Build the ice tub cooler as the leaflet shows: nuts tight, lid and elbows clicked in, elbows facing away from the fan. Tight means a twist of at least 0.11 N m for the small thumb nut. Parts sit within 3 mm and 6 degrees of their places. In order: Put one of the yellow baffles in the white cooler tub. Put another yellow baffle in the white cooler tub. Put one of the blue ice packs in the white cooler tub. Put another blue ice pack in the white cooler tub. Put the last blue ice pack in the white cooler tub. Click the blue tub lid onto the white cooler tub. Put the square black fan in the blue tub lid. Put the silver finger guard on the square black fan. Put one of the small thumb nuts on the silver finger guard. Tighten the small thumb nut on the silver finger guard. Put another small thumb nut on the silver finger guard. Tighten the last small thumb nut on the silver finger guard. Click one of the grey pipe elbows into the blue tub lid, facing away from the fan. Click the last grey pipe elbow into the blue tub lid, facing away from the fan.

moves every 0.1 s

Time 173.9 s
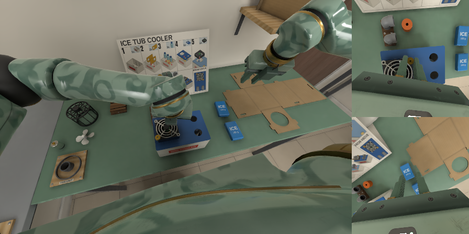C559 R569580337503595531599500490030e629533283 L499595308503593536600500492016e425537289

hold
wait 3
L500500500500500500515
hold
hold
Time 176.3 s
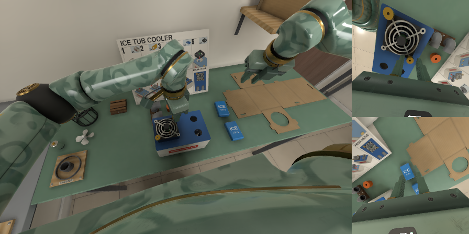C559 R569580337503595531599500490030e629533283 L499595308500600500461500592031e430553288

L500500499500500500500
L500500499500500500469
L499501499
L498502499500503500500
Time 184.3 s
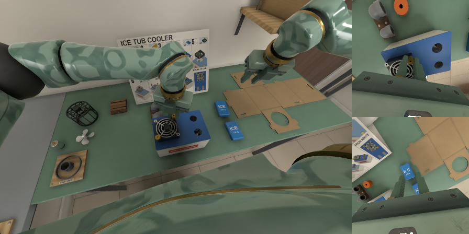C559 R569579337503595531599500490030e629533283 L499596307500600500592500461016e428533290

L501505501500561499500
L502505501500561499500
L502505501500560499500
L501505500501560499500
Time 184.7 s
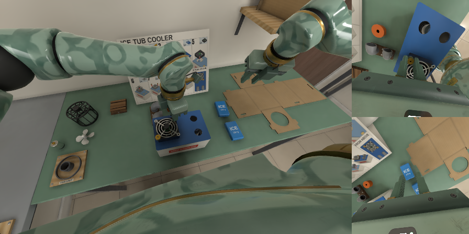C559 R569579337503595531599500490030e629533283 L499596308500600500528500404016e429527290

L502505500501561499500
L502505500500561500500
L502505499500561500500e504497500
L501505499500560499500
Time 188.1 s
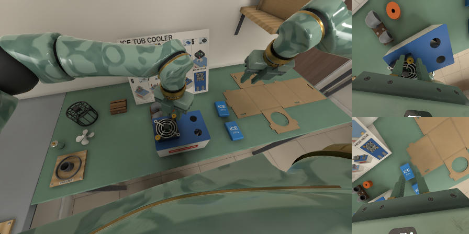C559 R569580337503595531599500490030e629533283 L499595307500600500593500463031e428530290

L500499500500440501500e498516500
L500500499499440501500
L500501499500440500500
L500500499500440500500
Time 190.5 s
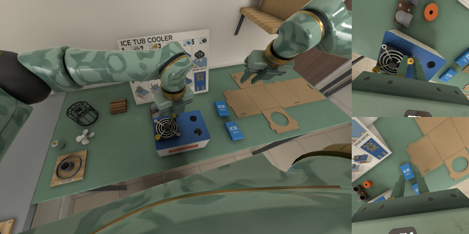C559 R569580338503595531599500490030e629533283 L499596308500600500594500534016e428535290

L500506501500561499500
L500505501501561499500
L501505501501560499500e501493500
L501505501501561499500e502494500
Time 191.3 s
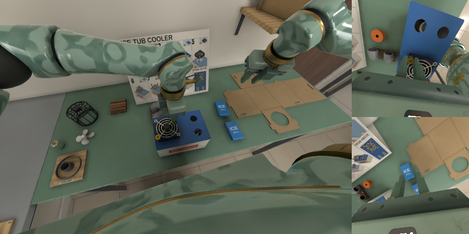C559 R569579337503595531599500490030e629533283 L499596308500600500514500401016e430525290

L502505500501561499500
L501505499500561499500
L501505499500561500500
L501505499500561500500
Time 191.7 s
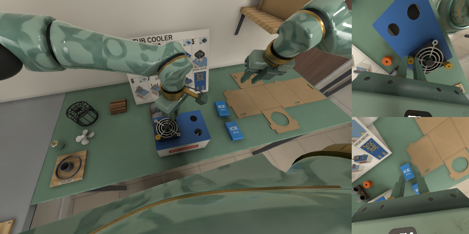C559 R569580337503595531599500490030e629533283 L499596308500600501432501426016e431521289

L501505499500561500500
L501505499500561500500
L501504498500561499500
L500502498500562499500
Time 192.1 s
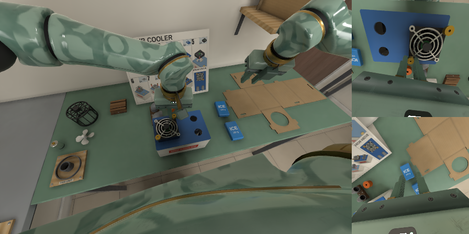C559 R569580337503595531599500490030e629533283 L499596308500600501400500495016e432518289

L500499498500557500500
L500499498500536500500
L500499499500514500500
hold
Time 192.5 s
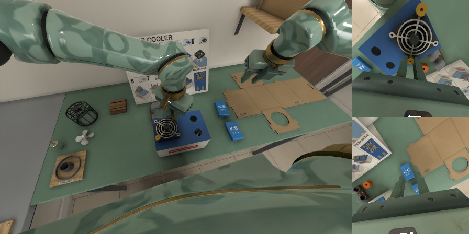C559 R569579337503595531599500490030e629533282 L499596308500600500418500557016e433516288

hold
L500496499500475500515
L500494499500451500500
L499495499500441500500e496506501
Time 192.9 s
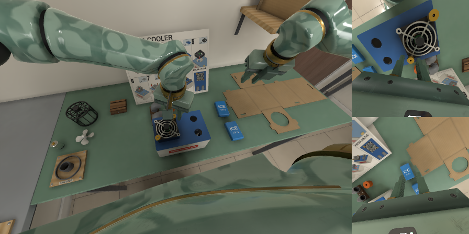C559 R569579337503595531599500490030e629533282 L499595308500600500407500536031e433516288

L499499499499440501500
L500500500499439501500
L500500500500439500500
L500500500500439500500
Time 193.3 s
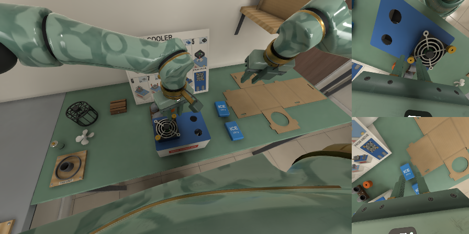C559 R569580337503595531599500490030e629533282 L499595308500600500419500442031e431519288

L500500499500439500500
L500500500500440501500
L500500499500440501500
L500499499500439500500e496511501
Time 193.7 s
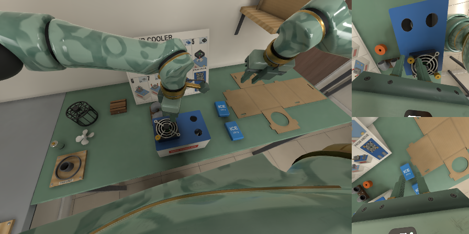C559 R569579337503595531599500490030e629533283 L499595308500600500494500400031e431522289

L500499499500439500500
L499500500500439500500
L500501500500440501500
L500500500500440501500
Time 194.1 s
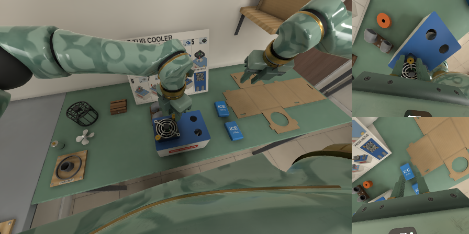C559 R569580337503595531599500490030e629533283 L499595308500600500574500433031e429527289

L500500499500439500500
L500499499500439500500e497515501
L500500500500439500500
L500500500500440501500
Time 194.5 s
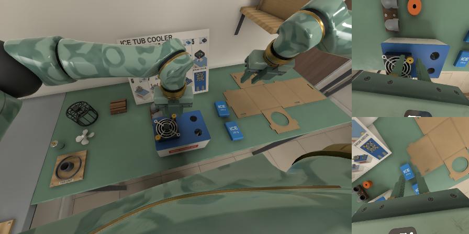C559 R569580337503595531599500490030e629533283 L499595308501600500599499515031e428532290

L500500500500440501500
L500500499500440500500
L500499500500439500500
L500500500500440500500
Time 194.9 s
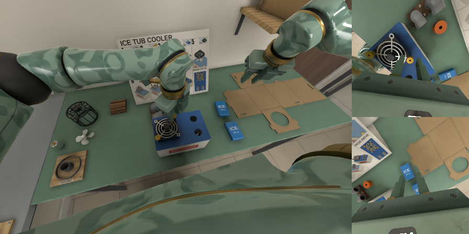C559 R569580337503595531599500490030e629533283 L499594308500600501550499587031e428538290

L500500500500440500500e501519499
L500501499500440500500
L500502499499444500500
L500502499499464500500
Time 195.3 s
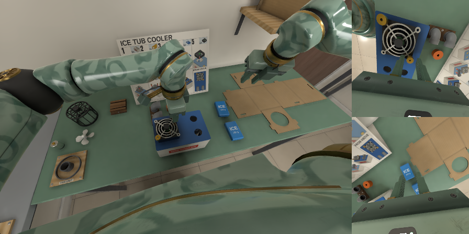C559 R569580337503595531599500490030e629533283 L499595308501600500467500594031e428546289

L500501500500486501500
hold
hold
L500500499500501500469
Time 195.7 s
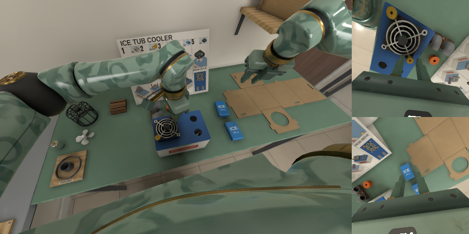C559 R569580337503595531599500490030e629533283 L499595308500600500455500589031e429546289

L500500499500505499500
L500500499500525499500
L500500500500547500500
L500500500500559500500
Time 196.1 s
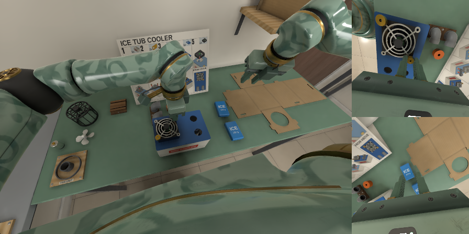C559 R569580337503595531599500490030e629533283 L499596308500600500489500599016e428544289

L500501500500561500500
L499503500501561500500
L499506500501561500500
L500506500500561500500
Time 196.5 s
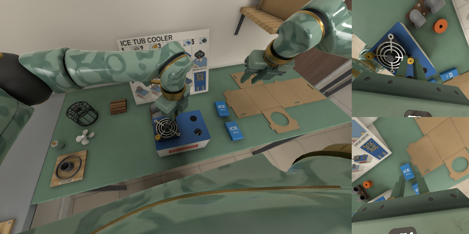C559 R569580337503595531599500490030e629533283 L499596308500600501571499571016e428536290

L500505500500561500500
L500505500500561500500
L500505500500561499500
L500505500500561499500
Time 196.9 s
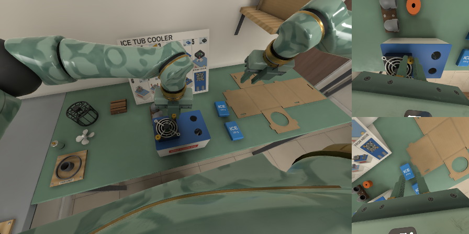C559 R569580337503595531599500490030e629533283 L499596308500600500600500500016e429530290

L500505500501561499500e502494500
L501505500501561500500e503495500
L501505500500561500500
L501505500500561499500
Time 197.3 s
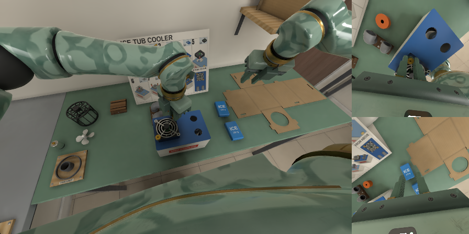C559 R569580337503595531599500490030e629533283 L499596308500600500554500416016e430526290

L501505500500561499500
L501505500500561499500
L501505499500561499500
L501505499500562500500
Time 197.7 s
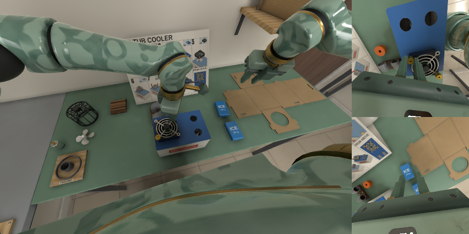C559 R569580337503595531599500490030e629533283 L499596308500600500480500402016e431522289

L501505499500562500500
L501505499500561500500
L501505499500561499500
L501505499500561499500
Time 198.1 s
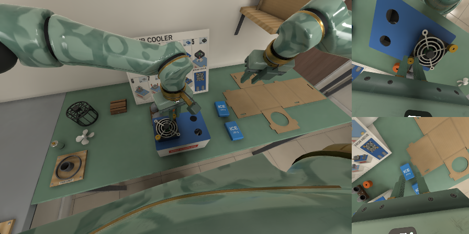C559 R569580337503595531599500490030e629533283 L499596308500600500406500465016e432518289

L501504499500561500500
L501502499500561500500
L500499499500557500500
L500498499500536500500
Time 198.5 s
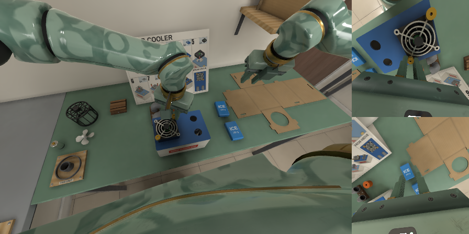C559 R569580337503595531599500490030e629533283 L499596308500600500413500550016e433516288

L500498499500514499500
hold
hold
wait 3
L500497498
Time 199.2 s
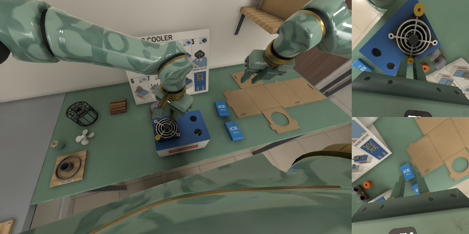C559 R569580337503595531599500490030e629533282 L499596308500600500420500560016e433515288

hold
L500497499500500500500
hold
hold
L500495499500477500515
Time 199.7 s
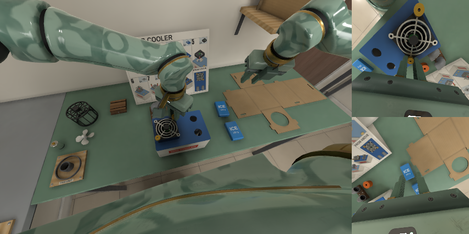C559 R569580337503595531599500490030e629533282 L499596307500600501418500557016e433515288

L500493499500454500500
L500494499499445500500
L500499499499444500500
L500501500499443500500e496510502
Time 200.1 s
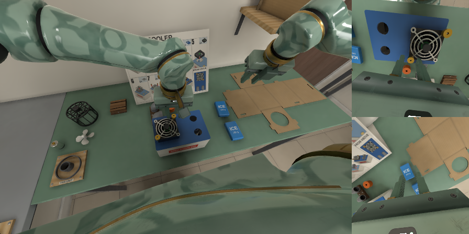C559 R569580337503595531599500490030e629533283 L499594307500600500402500481031e432516288

L500500500500443501500
L500500500500444501500
L500500499500444500500
L500500499500444500500
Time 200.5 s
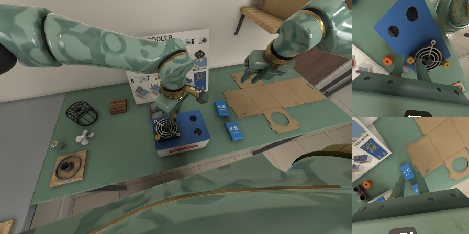C559 R569580337503595531599500490030e629533283 L499594307500600500448500414031e431519288

L499499499500444500500
L500500500500444500500
L500500500500444500500
L500500500500444501500
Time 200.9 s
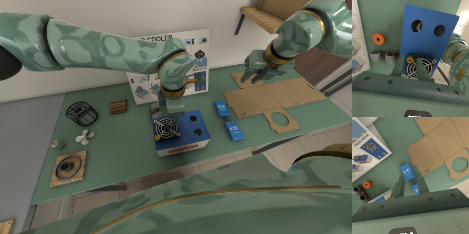C559 R569580337503595531599500490030e629533283 L499594308500600500527500404031e430521289

L500499499500444501500
L500500499500444500500e496511501
L500500499500443500500
L500500500500444500500
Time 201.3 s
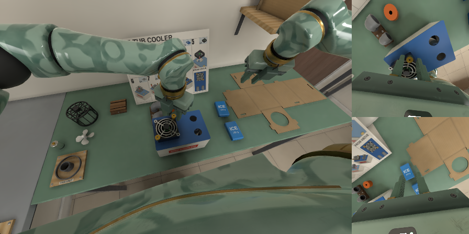C559 R569580337503595531599500490030e629533283 L499594307500600500584500446031e429525289

L500499500500444500500
L500499499500444500500
L499500499499444501500
L500500500499444501500e499515501
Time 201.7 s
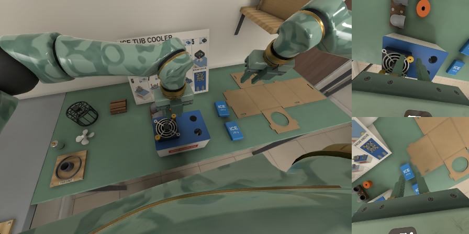C559 R569580337503595531599500490030e629533283 L499594307500600500594500535031e428530290

L500500500500444500500
L500501500500443500500
L500502499500448501500
L500502499500467501500
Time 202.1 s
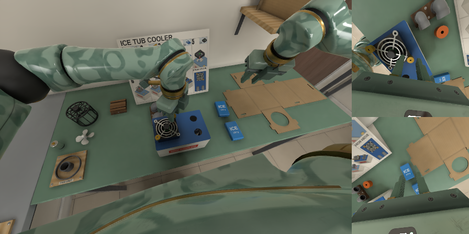C559 R569579337503595531599500490030e629533283 L499595307500600500543500590031e428536290

L500500500500488500500
L500499500500498500500
hold
L500500499
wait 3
L500501500
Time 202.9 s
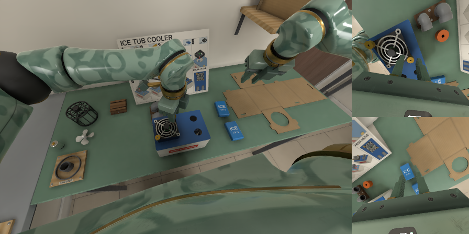C559 R569579337503595531599500490030e629533283 L499595307500600500539500592031e428536290

hold
hold
hold
L500501500500500500469
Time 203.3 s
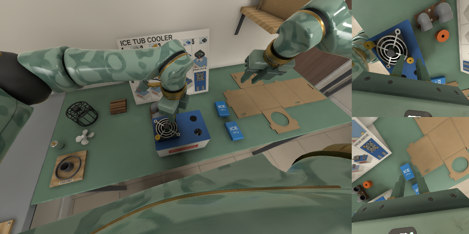C559 R569579337503595531599500490030e629533283 L499595308500600500539500592030e428537290

L499502500500504500500
L500501500500523500500
L500501500500544500500
L500501500500556499500
